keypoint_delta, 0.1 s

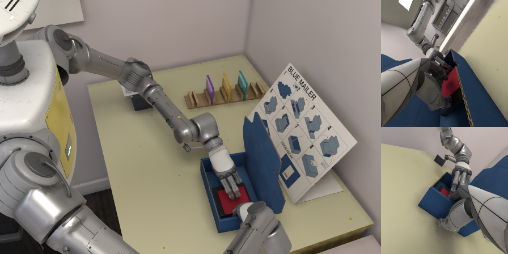R 163 1052 616, -6 97 23, -24 -24 94, 17, tips 16 34 134, 25 67 136, 6 67 135, -11 67 131. L 142 1029 735, 41 88 -24, -22 35 91, 45, tips 14 -22 133, 26 -83 135, 7 -84 135, -11 -44 71. Base. Camera 1074, 0 71 71, 100 -1 0

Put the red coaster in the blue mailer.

R500500501500499503502501494t500500500i500500500m500500500r500500500 L496492507495506515502497487t497516501i500500500m500500500r500500499 B500500500
